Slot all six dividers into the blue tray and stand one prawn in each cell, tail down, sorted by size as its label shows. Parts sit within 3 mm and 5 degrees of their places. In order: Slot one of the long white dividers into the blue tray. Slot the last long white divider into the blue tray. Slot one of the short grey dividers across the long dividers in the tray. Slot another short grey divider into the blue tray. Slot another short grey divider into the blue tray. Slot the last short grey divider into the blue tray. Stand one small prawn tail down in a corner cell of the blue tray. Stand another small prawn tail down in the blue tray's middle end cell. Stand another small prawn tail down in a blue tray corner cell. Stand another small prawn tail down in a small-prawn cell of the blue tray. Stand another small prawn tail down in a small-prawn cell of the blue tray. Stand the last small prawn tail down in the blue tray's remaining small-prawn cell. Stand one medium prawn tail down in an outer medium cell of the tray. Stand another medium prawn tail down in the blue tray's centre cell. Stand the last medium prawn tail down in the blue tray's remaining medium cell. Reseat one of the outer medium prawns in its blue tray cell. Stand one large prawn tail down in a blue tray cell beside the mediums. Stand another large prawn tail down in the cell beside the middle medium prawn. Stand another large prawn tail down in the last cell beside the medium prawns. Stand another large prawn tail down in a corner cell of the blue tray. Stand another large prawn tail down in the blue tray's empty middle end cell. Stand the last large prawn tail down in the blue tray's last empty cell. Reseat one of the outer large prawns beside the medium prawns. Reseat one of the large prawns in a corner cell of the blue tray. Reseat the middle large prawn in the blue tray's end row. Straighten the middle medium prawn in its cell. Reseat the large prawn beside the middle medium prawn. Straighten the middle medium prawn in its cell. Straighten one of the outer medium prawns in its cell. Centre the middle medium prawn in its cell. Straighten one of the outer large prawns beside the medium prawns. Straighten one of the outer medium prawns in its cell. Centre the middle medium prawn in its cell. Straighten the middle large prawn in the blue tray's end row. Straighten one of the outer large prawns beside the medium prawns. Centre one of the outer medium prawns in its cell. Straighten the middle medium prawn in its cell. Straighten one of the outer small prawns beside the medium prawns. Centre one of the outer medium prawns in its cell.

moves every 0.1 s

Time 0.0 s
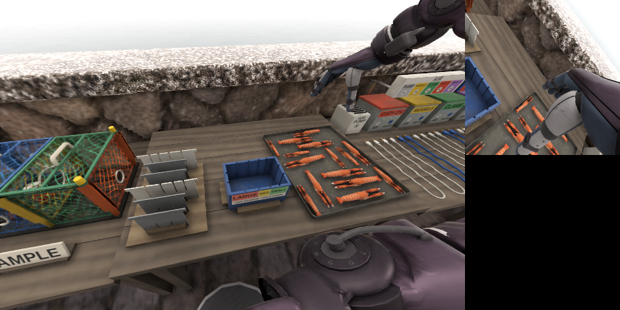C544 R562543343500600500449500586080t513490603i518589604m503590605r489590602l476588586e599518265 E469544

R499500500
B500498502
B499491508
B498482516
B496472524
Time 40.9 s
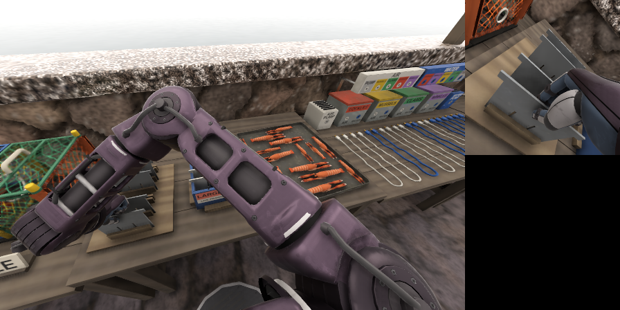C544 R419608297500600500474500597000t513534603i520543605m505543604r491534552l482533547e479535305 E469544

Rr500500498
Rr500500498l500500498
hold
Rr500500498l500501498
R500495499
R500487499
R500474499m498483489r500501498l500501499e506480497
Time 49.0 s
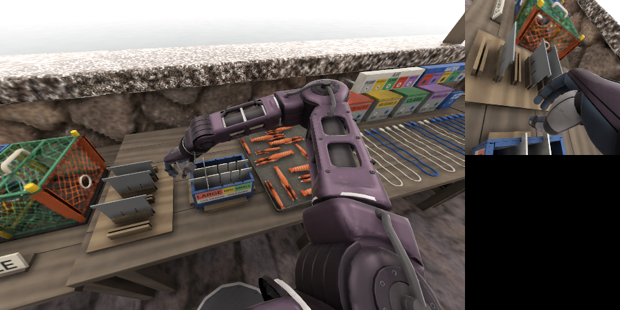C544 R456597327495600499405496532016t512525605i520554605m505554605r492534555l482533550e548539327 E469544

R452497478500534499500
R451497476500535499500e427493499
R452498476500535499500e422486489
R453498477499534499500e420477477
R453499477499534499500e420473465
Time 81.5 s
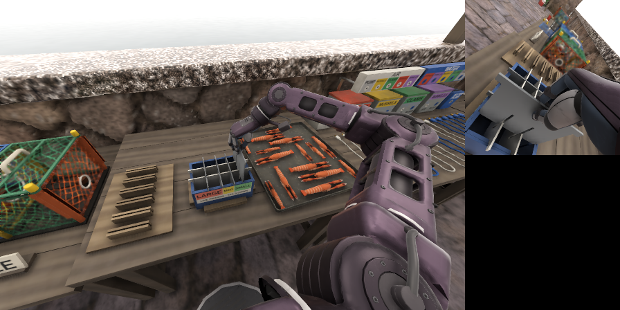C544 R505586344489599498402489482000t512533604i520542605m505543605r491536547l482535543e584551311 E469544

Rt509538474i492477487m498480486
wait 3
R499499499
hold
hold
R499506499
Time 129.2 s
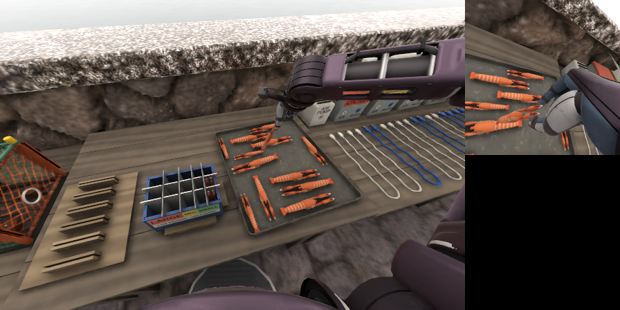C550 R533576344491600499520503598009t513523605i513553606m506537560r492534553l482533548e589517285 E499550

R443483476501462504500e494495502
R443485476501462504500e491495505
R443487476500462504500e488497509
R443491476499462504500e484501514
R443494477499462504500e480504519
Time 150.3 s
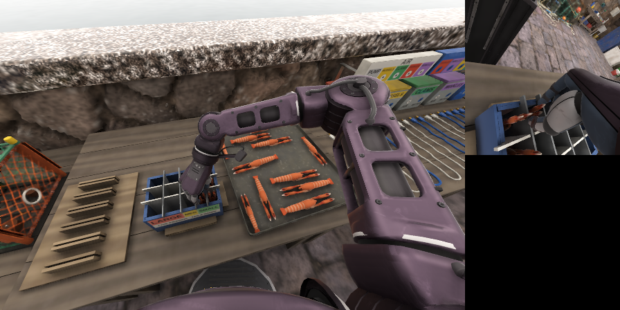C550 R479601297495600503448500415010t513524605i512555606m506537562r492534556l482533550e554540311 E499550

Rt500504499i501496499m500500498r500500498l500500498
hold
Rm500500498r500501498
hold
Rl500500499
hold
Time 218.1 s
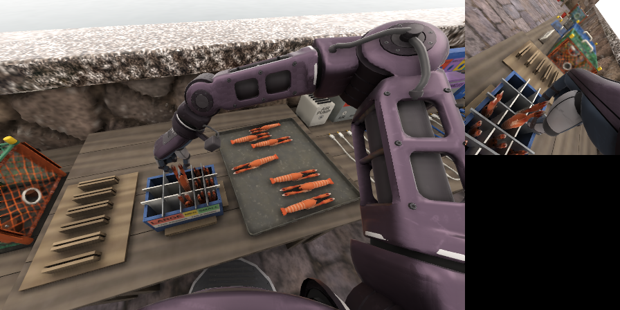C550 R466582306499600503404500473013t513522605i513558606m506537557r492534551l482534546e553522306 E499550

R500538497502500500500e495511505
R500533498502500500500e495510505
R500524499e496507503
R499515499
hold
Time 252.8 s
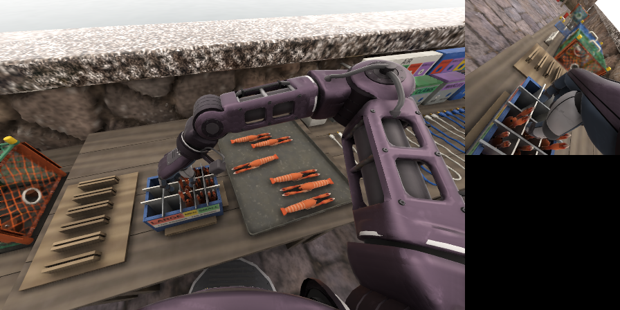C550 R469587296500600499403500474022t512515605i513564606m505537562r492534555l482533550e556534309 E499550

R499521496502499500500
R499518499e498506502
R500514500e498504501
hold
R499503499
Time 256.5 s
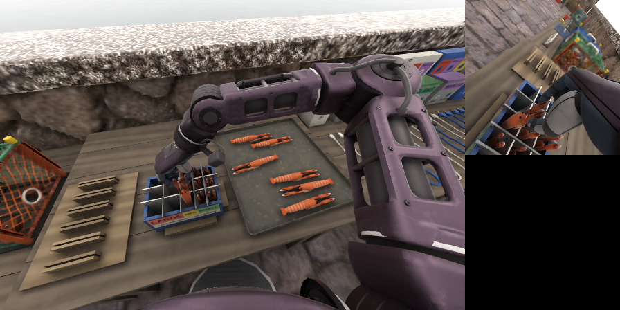C550 R468584297500600497404499474013t513521604i513557605m505537557r492535551l482534546e556533309 E499550

R499533500
R499524500499500500500
R499515499
R499506499
hold
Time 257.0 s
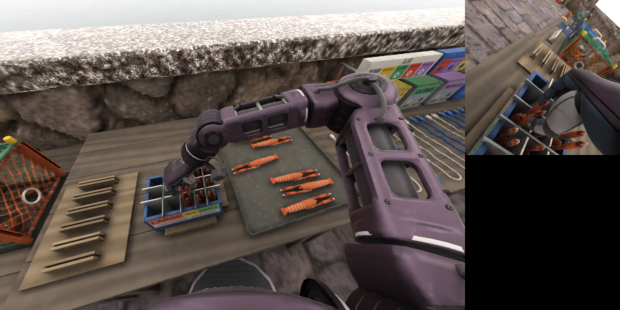C550 R468594297500600496404499474013t513521604i513557605m505537557r492535551l482534546e555539311 E499550

hold
Rt500503500i500497500
Rt500499500i500499500
Rt500498500i500502500
Rt500496500i500504500
Rt500496500i500505500
Rm500500501r500500501l500500501
Rt500498500m500500503r500499502
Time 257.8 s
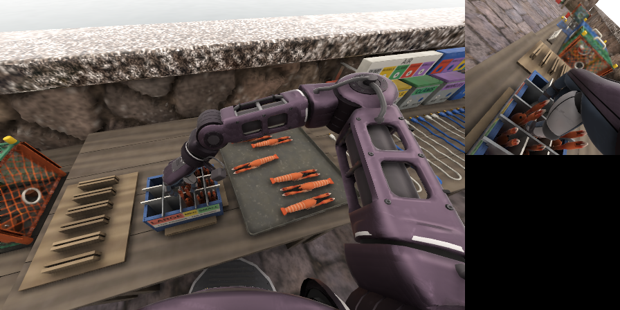C550 R468594297500600496404499474020t512516604i513562605m505537557r492535551l482534546e555539311 E499550

Ri500501500m500500504r500499503l500500501
R499496499t500499500l500500501
R499489499m500500502r500500502l500500501
R499479500l500500501
R499471502m500500501l500500501
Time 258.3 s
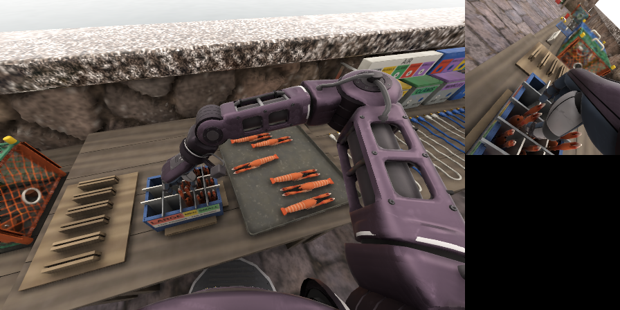C550 R468591297500600496404499474022t512515604i513563605m505537562r492534555l482534548e556537310 E499550

R498469504l500500501
R497475505r500500501l500500501
R497484505l501499502
hold
hold
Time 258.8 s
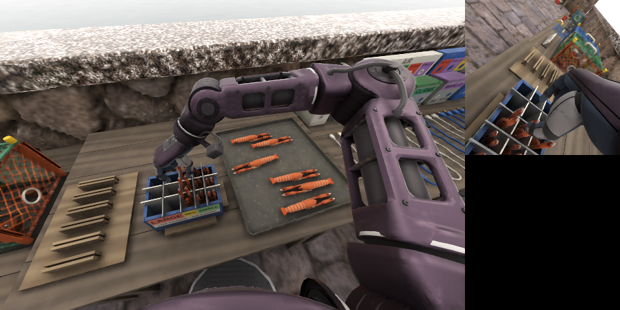C550 R468580299500600496404499474022t512515604i513563605m505537562r492534556l482533550e556534309 E499550

hold
hold
hold
hold
hold
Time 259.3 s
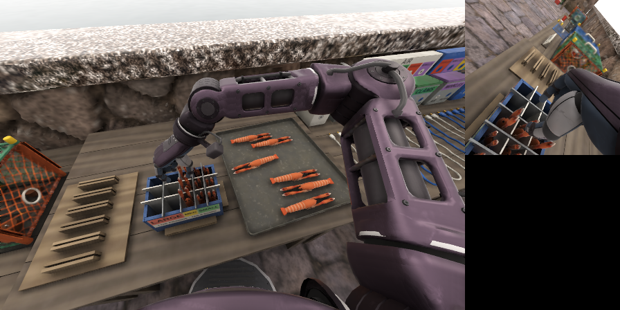C550 R468580299500600496404499474022t512515604i513563605m505537562r492534556l483533550e556534309 E499550

hold
R503500503500505500500t501498500i500502500e506493497
R509500509500510500500
R518501517501519500500t500499500
R525502524501527499500
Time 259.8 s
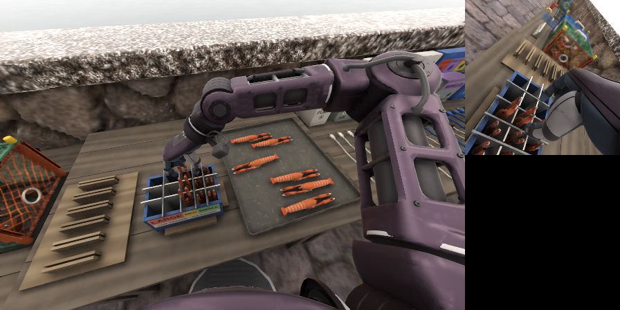C550 R473581304499600497400499492024t513514604i513565605m505537562r492534556l483533550e560531307 E499550

R530504530501533499500
R532506532501535499500
R533510532501536499500
R532515532501536499500
R532522533501536499500e515501493
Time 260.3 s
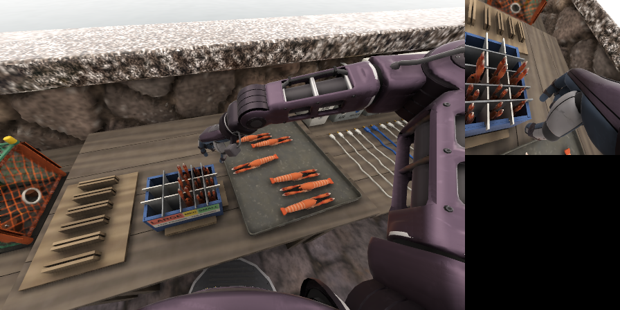C550 R489586321499600498413500550024t513514604i513565605m505537562r492534556l483533550e573526301 E499550

R532530533501536499500
R530541530501534499500
R527550526501530499500
R523554523500526499500
R520552520500523499500
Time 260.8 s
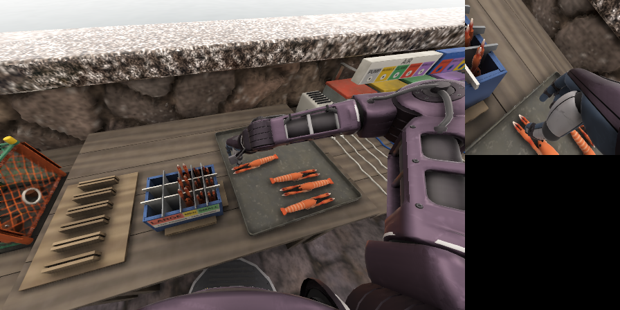C550 R503608334499600499449500586024t513514604i513565605m505537562r492534556l483533550e578538302 E499550

R514541515501517499500e497529506
R509527509501511499500
R504513504501506499500
hold
hold
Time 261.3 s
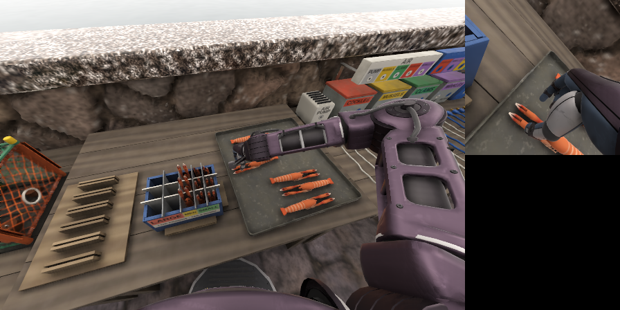C550 R507618338500600500462500593024t513514604i513565605m505537562r492534556l483533550e577547304 E499550

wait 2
R497506499
R496513499
R496520500500501500500
R497523500
R498521500
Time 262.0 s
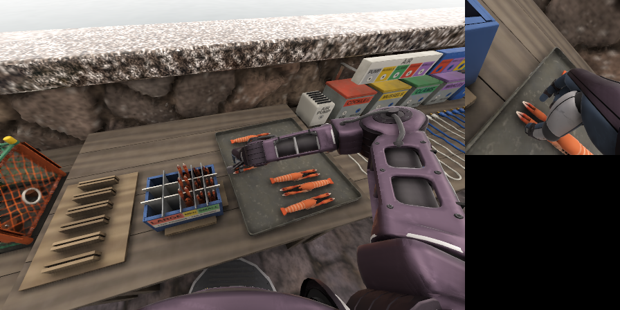C550 R505625338500600500463500593024t513514604i513565605m505537562r492534556l483533550e575552305 E499550

R499516499
R499509499
hold
hold
Rt500505500i500495500
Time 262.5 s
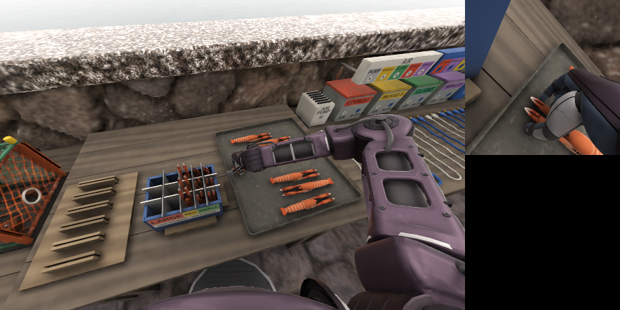C550 R505629338500600500463500593024t513514604i513565605m505537562r492534556l483533550e575556305 E499550

hold
Rt500505500i500495500
Rt500504500i500495500
Rt500502500i500497500
Rt500506499i500493499m500500498r500500498l500500498
Rt501507498i501493498m500500497
Rt501509498i501491498r500500497l500500498
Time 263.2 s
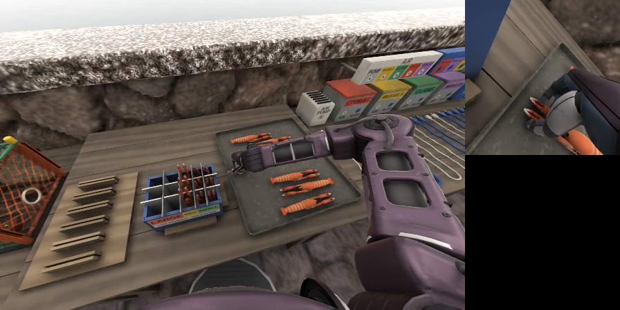C550 R505629338500600500463500593017t513519604i513559605m505537560r492534554l482533549e575556305 E499550

Rm500500497l500500498
Rr500500498
Rm500500497r500500498l501500498
hold
R499495499t500509499m500500497r500500498l500500498
R499488499
R499476500
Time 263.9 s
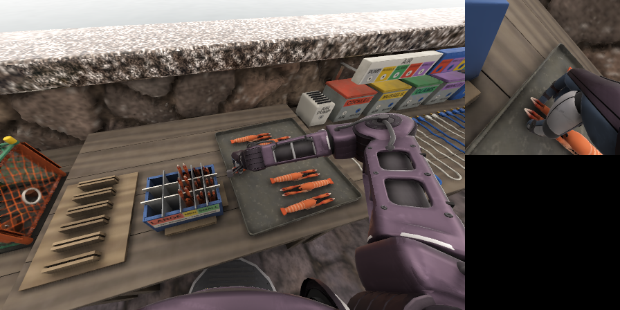C550 R505627338500600500463500593016t512519605i513559605m506537555r492534550l482533545e575555305 E499550

R500464500m500501499r499501499l500501499e503470498
R501450500
R501440500
R502437500r500501499l500501499
R502439501e506460487
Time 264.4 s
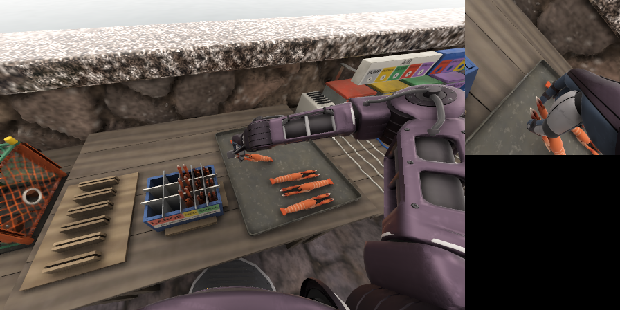C550 R506604339500600500463500593017t512519605i513559605m505538554r491535549l482534544e578538302 E499550

R502448500
R502459500
R503464501
R503461501
R500451499499499500500
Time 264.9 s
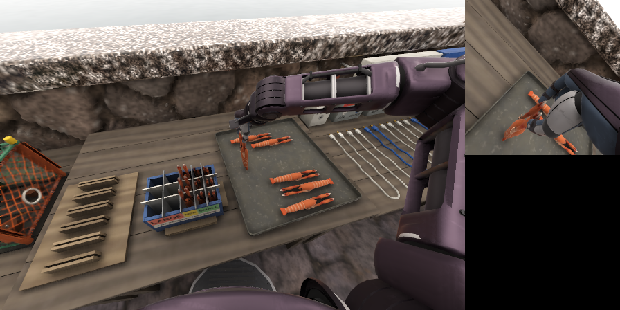C550 R508582339500600500463500593016t512519605i513559605m505538554r492535548l482534543e580525296 E499550

R496441496499497501500e500473486
R493435494499495502500e499472485
R491432492499493503500e498475486
R486435487498489504500e495480490
R477442480497482504500
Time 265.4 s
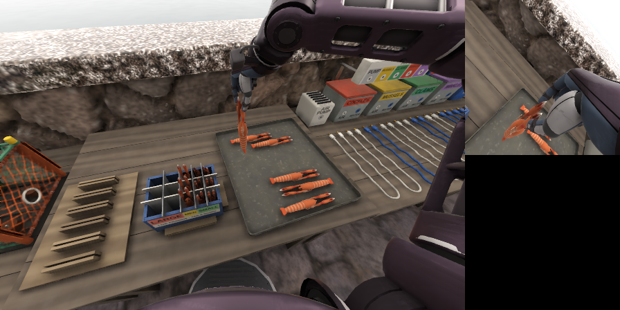C550 R505551336496600498454500589016t512519605i513559605m505538554r492535548l482534543e580513290 E499550

R468457471497475503500
R460476464497469502500
R456491460497465502500
R454498458496463502500
R454500458496463501500e470506519
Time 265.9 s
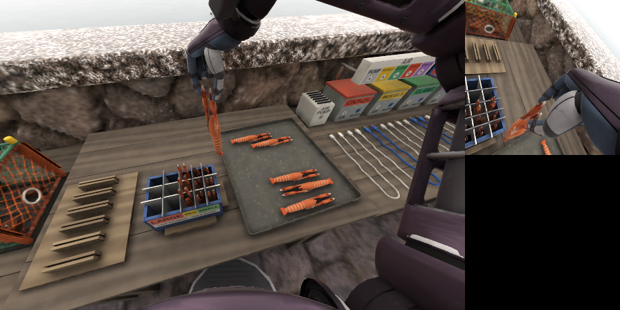C550 R486538319495599490416502554016t512519605i513559605m505538554r492535548l482534543e571512295 E499550

R453501458497463501500e464506519
R454501458497464501500
R455501459497465502500
R460500464497469502500
R467500470498474501500e461506508
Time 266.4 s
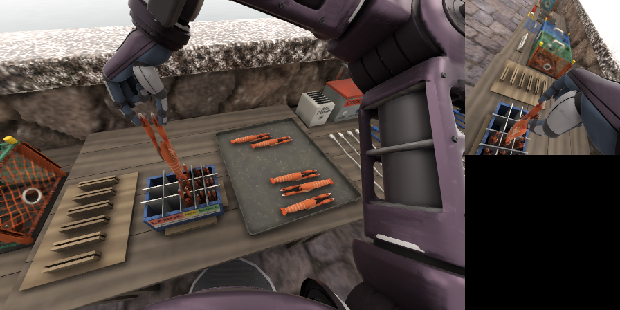C550 R465539299502599484400501497016t512519605i513559605m505538554r492535548l482534543e550516304 E499550

R476500477498481501500e471498501
R483500483499487501500e479496499
R489500489499492501500e487498499
R495500495500496500500
hold
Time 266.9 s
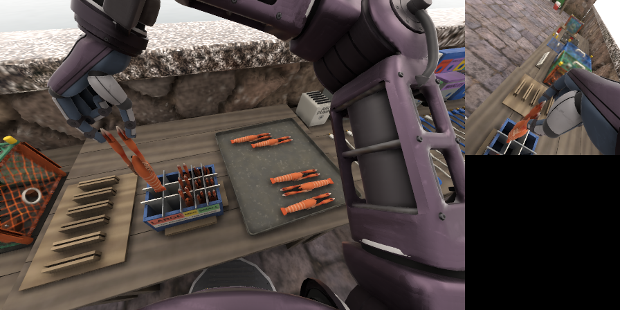C550 R457539292504598483403500475016t512519605i513559605m505538554r492535548l482534543e540515304 E499550

R500499500500500500500
hold
R500501499
R500506499502500501500
R500513498504500501500
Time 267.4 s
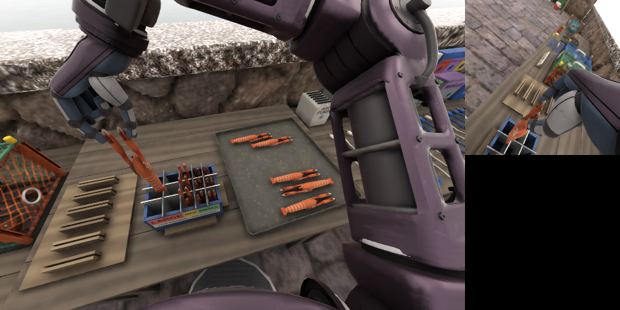C550 R457539292504599483403500474016t512519605i513559605m505538554r492535548l482534543e541516304 E499550

R501520498507500502500
R502525498509500502500
R503529498510500503500
R502528498509500503500t502508498e511502501
R501525498506500502500
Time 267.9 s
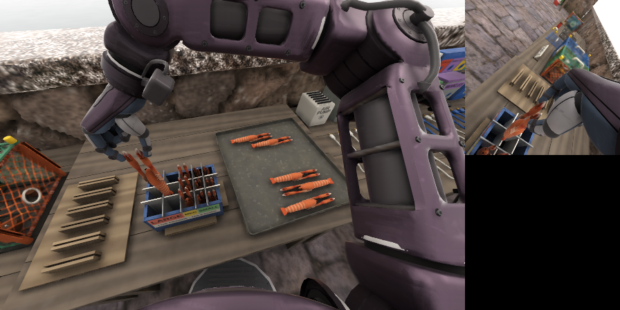C550 R458552292500600497403499474016t512519605i513559605m505538554r492535548l482534543e546518305 E499550

R500518499
R499511499
hold
hold
hold
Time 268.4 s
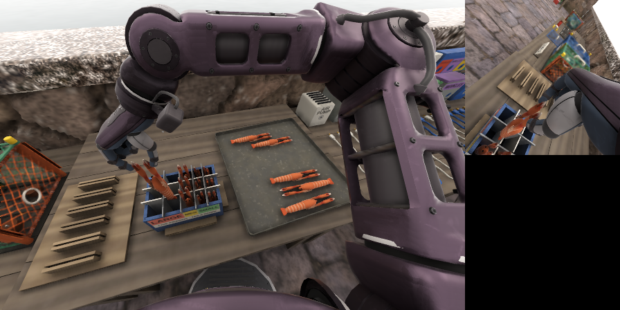C550 R458557292499600500403499474016t514519604i513559605m505538554r492535548l482534543e546520306 E499550

R500505499
R500513499
R500524499499500500500
R499533499498500500500t499508498
R499539500498500500500e500516506
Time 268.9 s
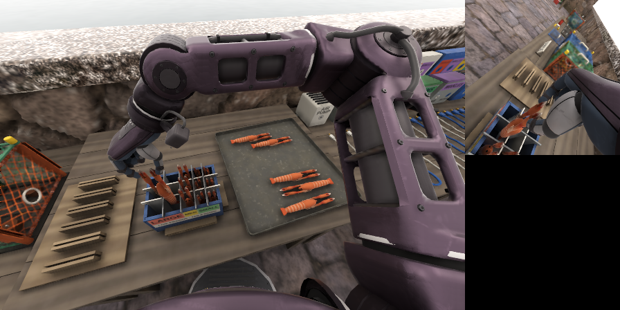C550 R459566292499600498403499474016t513519604i513559605m505538554r492535548l482534543e547524308 E499550

R499540499498500500500e499518506
R500537499498500500500e499518506
R500533499
R500523500499500500500
R499514499
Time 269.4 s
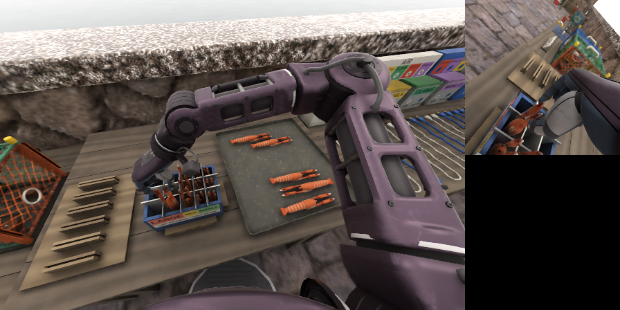C550 R459583292499600495403498474016t512519604i513559605m505538554r492535548l482534543e546532310 E499550

R499505499
R499502498
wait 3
Rt500504499i500496499
Rt500500501i500499500
R499500500t500498500i500502500
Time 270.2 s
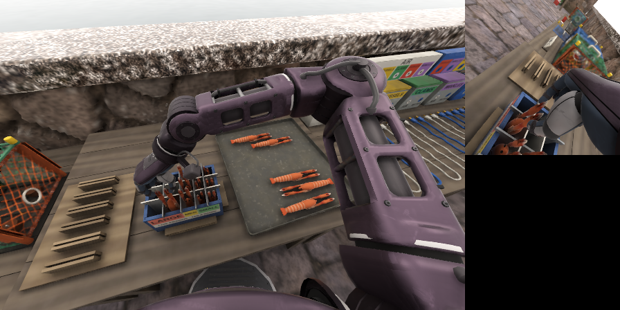C550 R459584292499600495403498474018t512518605i512560605m505538554r492535548l482534543e546533311 E499550

Rt500496500i500504500
Rt500494500i500507500m500499502r500500502l500500501
Rm500499505r500500503l500500503
Ri500503500m500499506r500500503l500499502
Rm500500505r500500503l501498503
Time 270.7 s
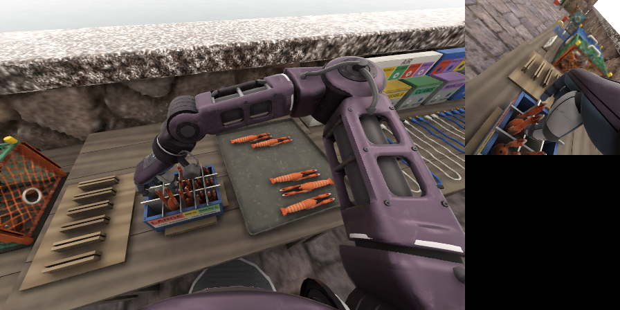C550 R458584292499600495403498474027t512512605i512567605m505536559r492535551l482534546e546533311 E499550

R500496499t501500500m500500504l501499503
R500488499l501499502
R499478500r500500502l500500502
R498469501
R498468504
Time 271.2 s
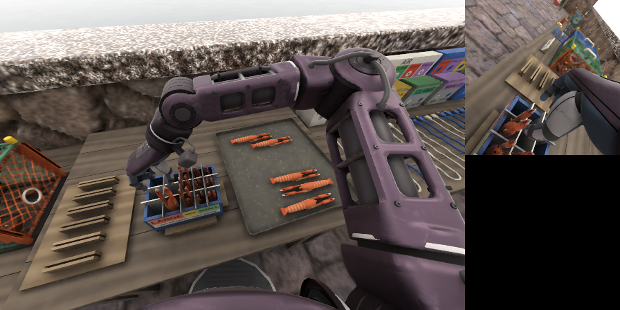C550 R458575292499600495403498474027t513512605i512567605m505536562r492535555l482533549e547530310 E499550

R498473506r500499501l500500501
R498482506e499491497
hold
hold
hold
hold
